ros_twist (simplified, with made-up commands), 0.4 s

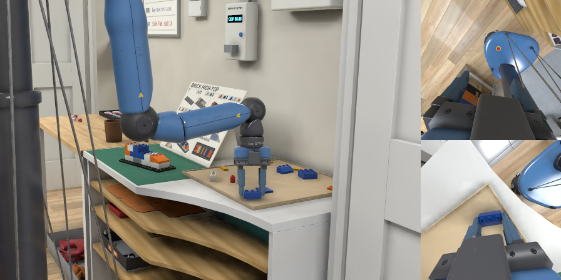R 316 -456 31, -11 -7 -99, -51 86 0, 47. L 134 225 100, -9 -1 -100, 0 -100 1, 94. Base. Camera -1000 -957 451, 88 42 -19, 43 -90 1

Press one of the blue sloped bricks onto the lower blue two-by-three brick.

right_twist: {linear: {x: 0.000, y: 0.000, z: 0.078}, angular: {x: 0.00, y: 0.00, z: 0.00}}
right_gripper: {position: 0.037}
left_twist: {linear: {x: 0.000, y: 0.000, z: 0.000}, angular: {x: 0.00, y: 0.00, z: 0.00}}
left_gripper: {position: 0.094}
cmd_vel: {linear: {x: 0.000, y: 0.000}, angular: {z: 0.000}}
